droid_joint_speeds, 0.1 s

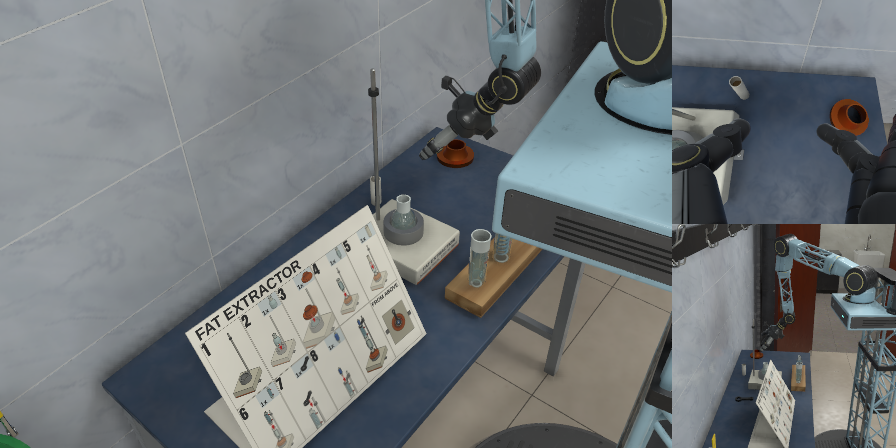R joints 43 71 -8 113 139 46 -86, 542 -415 177, 61 -10 -79, -14 -99 1, 83, tips 0 -54 176, 30 125 157, 0 52 178, -30 125 157. Torso joints 834. Camera -6 755 1033, 46 -61 -65, -83 -55 -7

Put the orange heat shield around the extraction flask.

[0.14, 0.16, -0.01, -0.39, 0.00, -0.14, 0.28, 0.45, 0.000, 0.000, 0.000, 0.000, 0.000, 0.000, 0.000, 0.000, 0.000, 0.000, 0.000, 0.000, 0.000]
